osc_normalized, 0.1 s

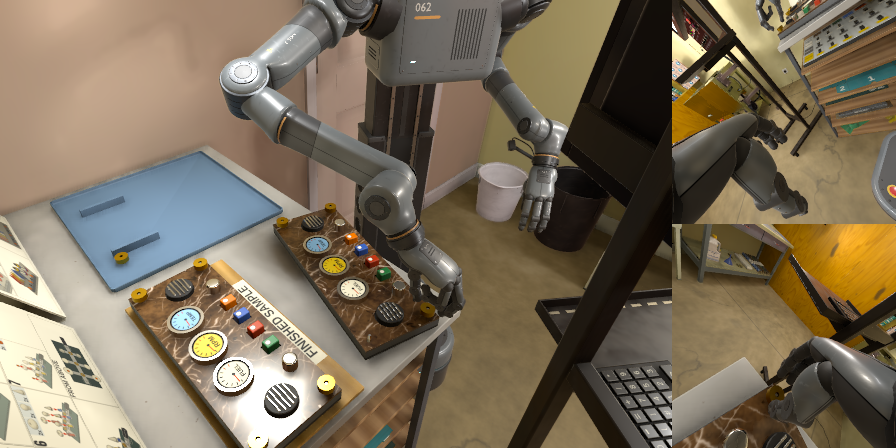R 568 -181 944, 1 -2 -100, 69 72 -1, 34, tips 17 22 124, 26 72 125, 6 72 125, -13 40 66. L 252 250 842, 0 0 -100, -87 50 0, 80, tips 17 2 123, 28 -94 124, 6 -95 125, -17 -96 121. Base. Camera 1065 -492 1533, -77 20 -60, 24 97 1

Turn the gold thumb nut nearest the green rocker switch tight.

[0.001, -0.004, -0.001, -0.005, 0.004, 0.237, 0.29, 0.000, 0.000, 0.000, 0.000, 0.000, 0.000, 0.000, 0.000, 0.000, 0.000, 0.000, 0.000, 0.000, 0.000, 0.000, 0.000, 0.000, 0.000, -0.67, 0.000, 0.000, 0.000, 0.000, 0.000, 0.000, 0.000, 0.000, 0.000, 0.000, 0.000, 0.000, 0.000, 0.000, 0.000]
